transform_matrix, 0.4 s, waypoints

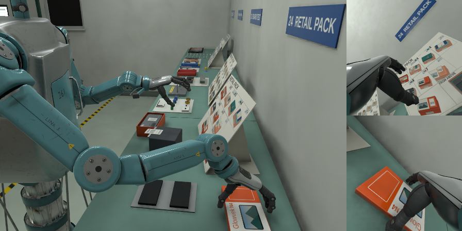R 629 -237 24, 0 0 -100, 98 -19 0, 96, tips 16 -20 119, 21 114 119, 4 114 121. L 519 240 207, 71 -8 -70, -69 7 -72, 80, tips 15 0 125, 21 -94 125, 4 -94 125. Base. Camera 355 -806 537, 12 92 -37, 99 -13 -1
right matrix: 0.189 0.982 -0.001 0.629 0.982 -0.189 0.000 -0.237 0.000 -0.001 -1.000 0.024; gripper: 0.096; thumb: 0.016 -0.020 0.119; index: 0.021 0.114 0.119; middle: 0.004 0.114 0.121
left matrix: -0.108 -0.694 0.712 0.519 -0.994 0.071 -0.082 0.240 0.006 -0.717 -0.697 0.207; gripper: 0.080; thumb: 0.015 0.000 0.125; index: 0.021 -0.094 0.125; middle: 0.004 -0.094 0.125
base: 0.000 0.000 0.000

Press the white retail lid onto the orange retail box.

right matrix: 0.189 0.982 0.000 0.629 0.982 -0.189 0.000 -0.237 0.000 0.000 -1.000 0.013; thumb: 0.015 -0.020 0.119; middle: 0.004 0.115 0.120
